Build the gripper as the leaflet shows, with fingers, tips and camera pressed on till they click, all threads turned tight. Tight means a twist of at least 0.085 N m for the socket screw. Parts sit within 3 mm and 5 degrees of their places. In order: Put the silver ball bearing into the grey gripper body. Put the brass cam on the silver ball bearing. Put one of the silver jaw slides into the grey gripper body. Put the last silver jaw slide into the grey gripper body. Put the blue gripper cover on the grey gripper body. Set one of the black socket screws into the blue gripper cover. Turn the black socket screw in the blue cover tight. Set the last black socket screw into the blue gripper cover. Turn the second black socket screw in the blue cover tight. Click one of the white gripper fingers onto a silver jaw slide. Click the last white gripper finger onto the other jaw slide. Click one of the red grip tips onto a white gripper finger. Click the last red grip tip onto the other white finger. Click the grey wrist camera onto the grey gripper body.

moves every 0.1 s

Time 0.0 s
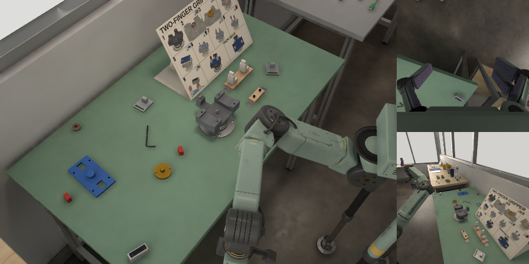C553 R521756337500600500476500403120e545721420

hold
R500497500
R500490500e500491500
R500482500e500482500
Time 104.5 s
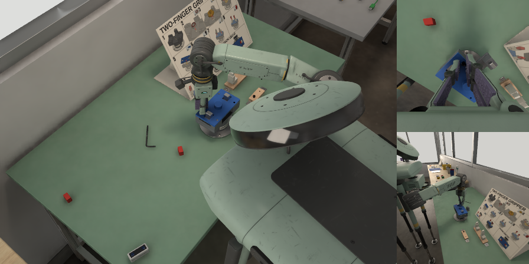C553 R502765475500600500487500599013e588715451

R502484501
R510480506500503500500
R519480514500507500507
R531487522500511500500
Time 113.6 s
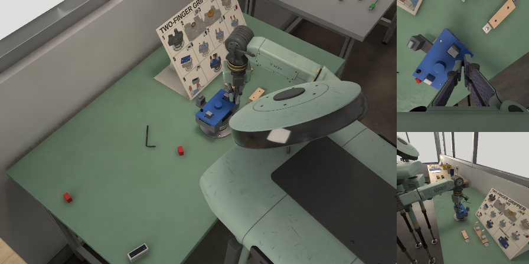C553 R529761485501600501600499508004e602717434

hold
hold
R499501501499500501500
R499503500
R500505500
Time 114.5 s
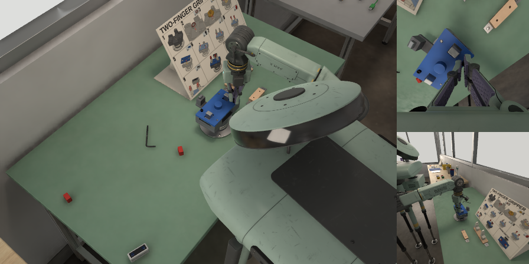C553 R529762485500600500600500508004e602718435

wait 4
R501501500
R501502500
R500504500
hold
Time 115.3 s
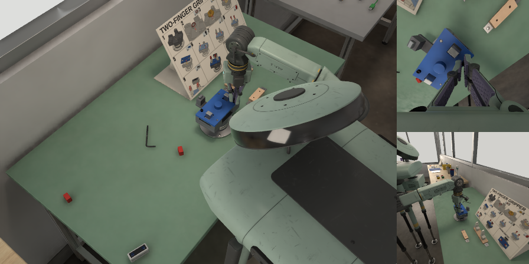C553 R529762485500600500600500508004e602718434

R500503500
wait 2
R500503501
hold
R501503500
hold
R501503499
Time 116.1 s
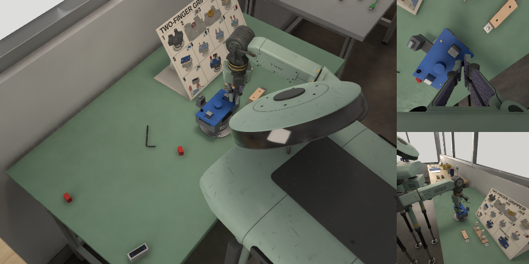C553 R529762485499600500600501508004e602718434

R500503499
R499503499
hold
R499504500
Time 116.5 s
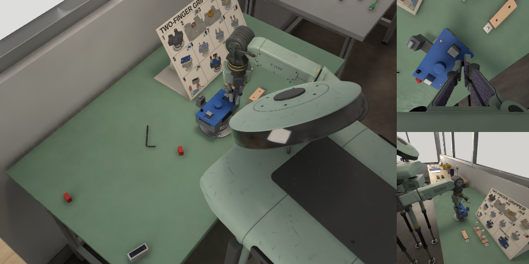C553 R529762485500600500600500508004e602718434

R498504500
R498503501
hold
R500503502
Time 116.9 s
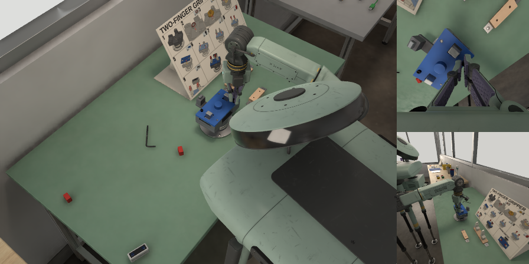C553 R529762485500600500600500508004e602717435

hold
R501503502
R503503501
hold
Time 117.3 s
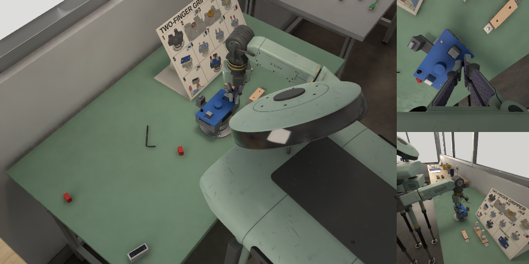C553 R529762485499600500600501508004e602718435

R503504499
R501502499
R499500500
R499501501
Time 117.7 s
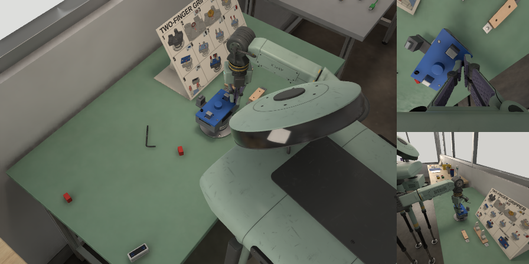C553 R530763485500600500600500508004e603718434

R499503501
R500504500
R500504500
R500504501
R500505500
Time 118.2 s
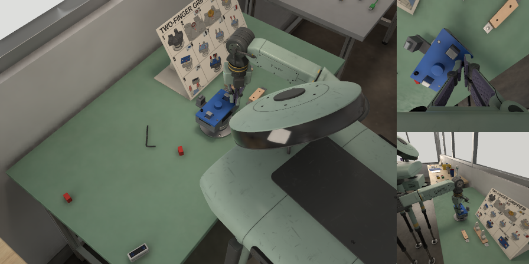C553 R530764485500600500600500508004e603719435

hold
R500504500
hold
hold
hold
R500500500
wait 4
